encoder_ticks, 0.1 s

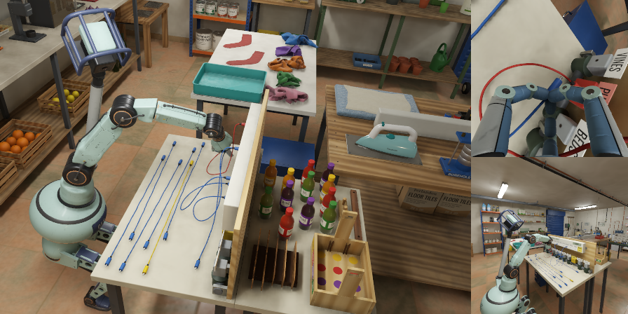R joints -14 16 75 27 59 -9, 584 244 90, 19 50 -84, 95 12 29, 1, tips 0 -10 132, 5 3 129, -8 7 132. Torso joints 30. Base. Camera 792 -1214 1165, -9 79 -60, 98 17 8
1888,2234,2900,2357,2718,1940,1,0,-10,132,5,3,129,-8,7,132,30,0,0,2048

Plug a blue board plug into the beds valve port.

1846,2175,2965,2233,2616,2166,0,0,1,124,-4,-3,121,6,-3,121,30,0,0,2048
